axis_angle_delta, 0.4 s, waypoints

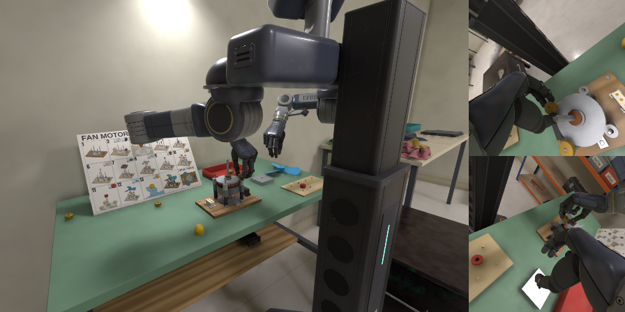R 319 -194 151, 0 0 -100, -34 94 0, 40, tips 15 19 124, 24 74 125, 6 74 125, -10 41 66, -21 39 59. L 281 30 116, 11 -6 -99, 99 2 11, 17, tips 16 -28 124, 24 -61 126, 5 -60 125, -10 -42 56, -22 -42 51. Base. Camera -312 503 388, 78 -58 -26, -60 -80 -2

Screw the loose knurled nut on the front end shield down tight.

right position: 0.0 0.0 0.0; rotation: -0.09 -0.15 0.99 0.5; gripper: 3.9; thumb: 0.0 0.1 0.0; index: 0.0 0.0 0.0; middle: 0.0 0.0 0.0; ring: 0.0 0.0 -0.2; little: 0.1 0.0 0.0
left position: 0.0 -0.1 0.6; rotation: 0.00 0.00 1.00 52.0; gripper: 2.3; thumb: 0.0 0.2 0.0; index: 0.0 -0.4 0.0; middle: 0.0 -0.3 0.0; ring: 0.0 0.1 0.0; little: 0.1 0.1 0.1
base: 0.0 0.0 0.0
